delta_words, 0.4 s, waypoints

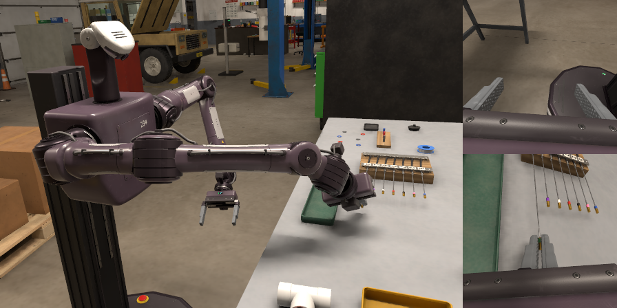R 301 453 863, 53 62 58, 85 -39 -36, 5. L -82 689 1204, -15 47 -87, -97 10 23, 110. Camera 1343, -2 34 94, 100 5 0

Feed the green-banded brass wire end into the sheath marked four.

R right 5 up 3 away 32 tipnear 1 cw 2 tipright 2 close 4 L right 0 tipaway 0
